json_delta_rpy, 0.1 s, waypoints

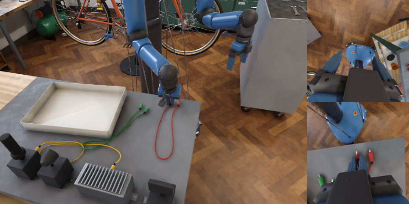R 359 -238 876, -19 24 -95, 78 62 0, 11. L 446 115 982, 0 0 -100, 0 -100 0, 94. Base. Camera 914 -737 1573, -59 43 -68, 61 79 -4

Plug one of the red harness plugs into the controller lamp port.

{"right": {"position": {"x": 0.5, "y": -4.3, "z": 7.8}, "rotation": {"roll": -0.6, "pitch": -0.5, "yaw": 0.4}, "grip": 0.00}, "left": {"position": {"x": 0.0, "y": -0.2, "z": -0.1}}, "base": {"forward": 0.1, "left": -0.2, "turn_left": 0.0}}
